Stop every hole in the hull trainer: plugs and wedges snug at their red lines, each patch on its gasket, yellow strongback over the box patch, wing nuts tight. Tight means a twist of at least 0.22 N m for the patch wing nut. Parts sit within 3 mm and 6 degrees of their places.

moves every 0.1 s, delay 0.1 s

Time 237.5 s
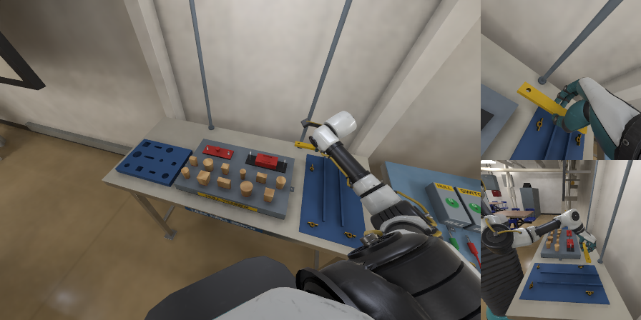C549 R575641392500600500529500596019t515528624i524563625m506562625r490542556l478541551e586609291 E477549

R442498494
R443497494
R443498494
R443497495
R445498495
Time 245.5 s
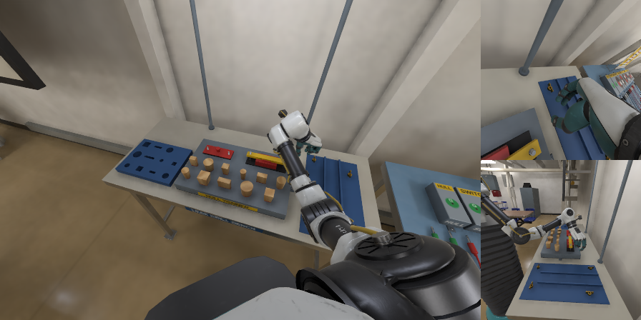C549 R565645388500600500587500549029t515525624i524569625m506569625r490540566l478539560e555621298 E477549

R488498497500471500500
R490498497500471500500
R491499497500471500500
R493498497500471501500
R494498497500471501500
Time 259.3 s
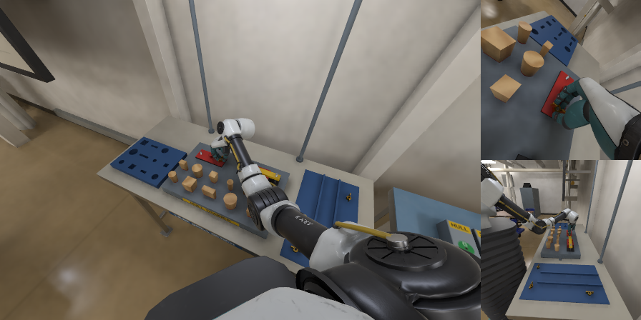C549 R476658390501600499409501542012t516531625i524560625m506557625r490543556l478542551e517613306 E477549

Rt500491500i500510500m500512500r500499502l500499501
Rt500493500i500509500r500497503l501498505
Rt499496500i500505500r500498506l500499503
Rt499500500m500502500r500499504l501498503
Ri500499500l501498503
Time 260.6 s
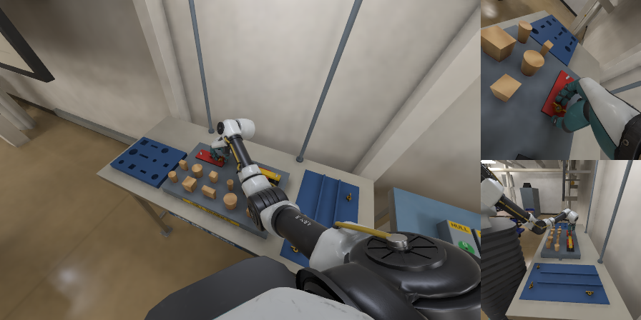C549 R476658390501600499409501542029t515525625i524569625m506569625r490540566l478539559e517613306 E477549

R503470498
R518461496
R535461493
R552474489500498500500
R562487488500497500500
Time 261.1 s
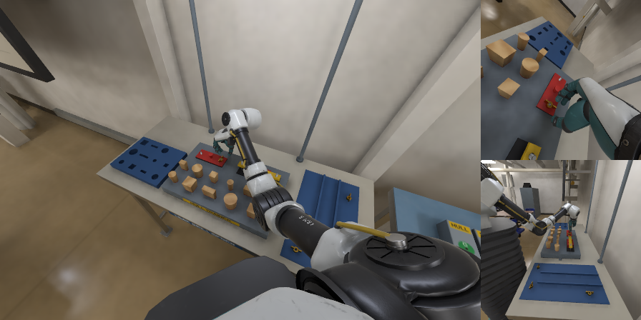C549 R486643389501600500409501542029t515525625i524569625m506569625r490540566l478539559e528616306 E477549

R566496487499496500500
R566498487499495500500
R565498486499495500500
R566498486500495500500
R566498486500494500500
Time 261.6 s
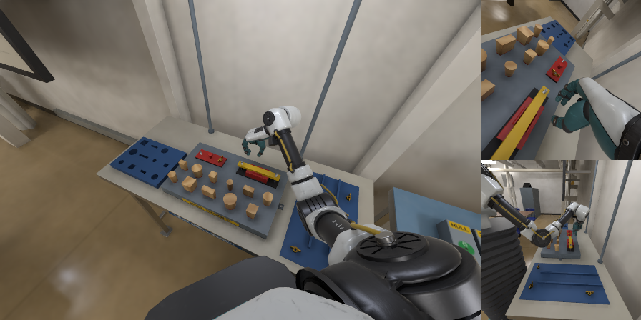C549 R519642382501600500406501534029t515525625i524569625m506569625r490540566l478539559e562616302 E477549

R566498487500494501500
R565498487499495501500
R565498487499495500500
R564498487500495500500
R565499487500496500500
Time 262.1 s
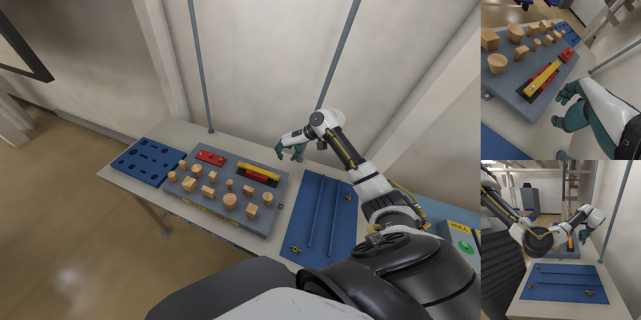C549 R553642377501600500403501525029t515525625i524569625m506569625r490540566l478539559e595596295 E477549

R563504487500497500500
R559513488500497500500
R544529491
R525541494
R509540497
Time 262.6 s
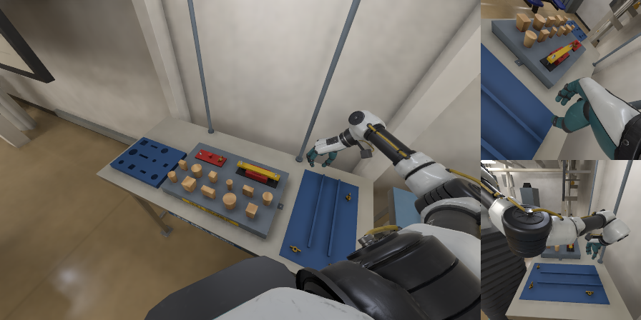C549 R581650372500600500402500520029t515525625i524569625m506569625r490540566l478539559e602588292 E477549

R501531499
R498515499
hold
R499499499
hold
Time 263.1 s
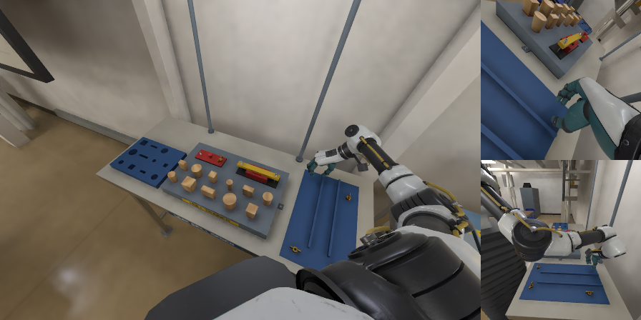C549 R583661371501600500402501520029t515525625i524569625m506569625r490540566l478539559e598595293 E477549

hold
B501501496
B502503482
B504505465
B506507450
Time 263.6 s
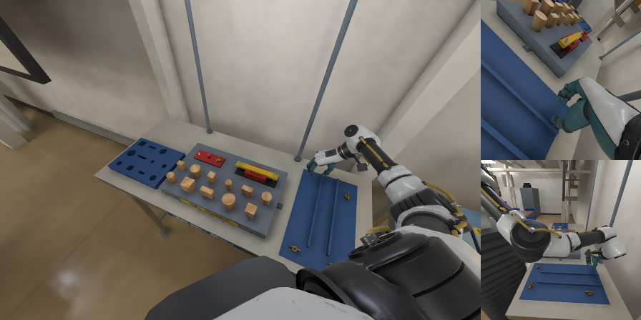C549 R583662371501600500402501520029t515525625i524569625m506569625r490540566l478539559e598595291 E477549

B507509442
B507509441
B507508444
B505507455
B503505472
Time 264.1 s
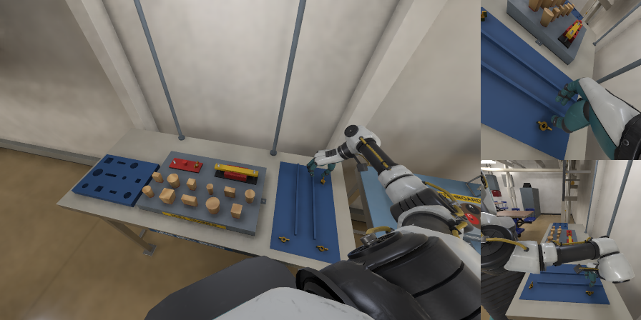C549 R583661372501600500402501520029t515525625i524569625m506569625r490540566l478539559e599595292 E477549

R499498499
hold
hold
hold
R498498498500500500500
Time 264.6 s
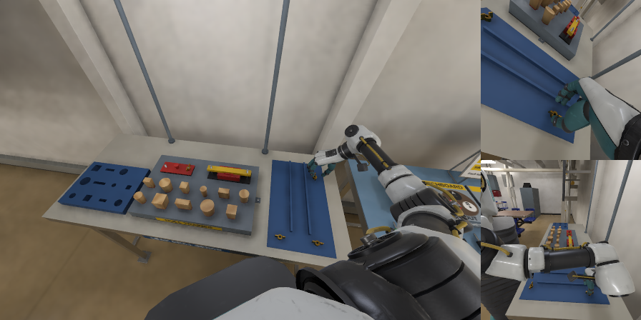C549 R583662371501600500402500520029t515525625i524569625m506569625r490540566l478539559e598595293 E477549

hold
R499498499
hold
hold
hold
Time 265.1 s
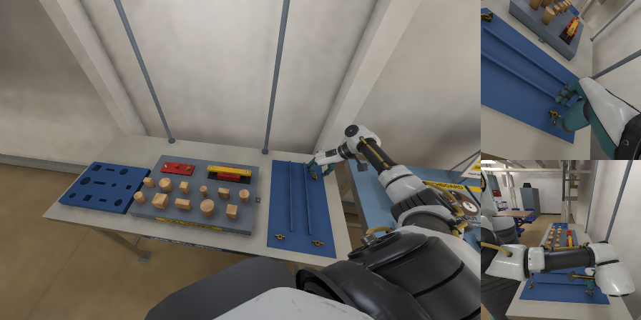C549 R583662371500600500402500520029t515525625i524569625m506569625r490540566l478539559e598595293 E477549

R502505506
R504510512
R502508510
R500502504500499500500
hold
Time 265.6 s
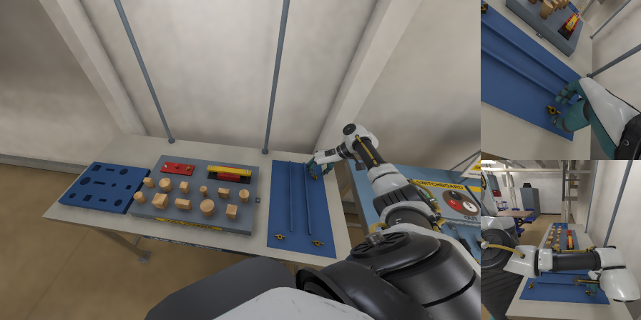C549 R584665375500600500402500520029t515525625i524569625m506569625r490540566l478539559e591598298 E477549

hold
hold
hold
hold
R498497498
hold
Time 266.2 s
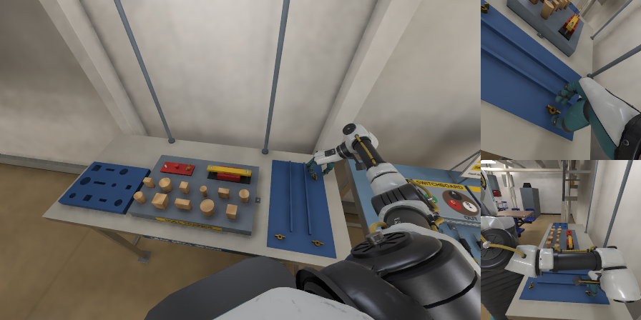C549 R584665375500600500402500519029t515525625i524569625m506569625r490540566l478539559e591598298 E477549

hold
hold
R499504499
R498510499500499500500
R497515498
